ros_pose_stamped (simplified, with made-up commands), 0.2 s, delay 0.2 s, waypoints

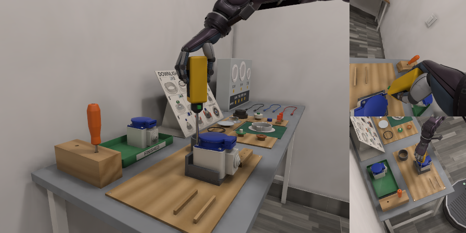R 370 -385 253, -3 -4 -100, 91 41 -5, 37, tips 13 15 104, 17 64 105, 3 65 105, -11 64 102, -23 60 92. Base. Camera 268 138 283, 28 -93 -23, -96 -29 0
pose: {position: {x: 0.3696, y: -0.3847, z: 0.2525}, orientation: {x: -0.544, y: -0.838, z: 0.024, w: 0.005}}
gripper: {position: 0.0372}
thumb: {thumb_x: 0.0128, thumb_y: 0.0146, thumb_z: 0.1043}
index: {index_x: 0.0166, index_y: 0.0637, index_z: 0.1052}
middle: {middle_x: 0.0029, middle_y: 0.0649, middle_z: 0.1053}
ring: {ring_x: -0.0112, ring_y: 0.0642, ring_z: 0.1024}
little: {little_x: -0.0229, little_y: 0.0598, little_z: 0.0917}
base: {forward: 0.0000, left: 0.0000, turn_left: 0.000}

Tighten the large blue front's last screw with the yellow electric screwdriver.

pose: {position: {x: 0.3687, y: -0.3843, z: 0.2533}, orientation: {x: -0.554, y: -0.832, z: 0.024, w: 0.003}}
gripper: {position: 0.0218}
thumb: {thumb_x: 0.0055, thumb_y: 0.0358, thumb_z: 0.0984}
index: {index_x: 0.0164, index_y: 0.0517, index_z: 0.1024}
middle: {middle_x: 0.0029, middle_y: 0.0571, middle_z: 0.1041}
ring: {ring_x: -0.0108, ring_y: 0.0604, ring_z: 0.1023}
little: {little_x: -0.0228, little_y: 0.0597, little_z: 0.0917}
base: {forward: -0.0001, left: 0.0000, turn_left: 0.000}
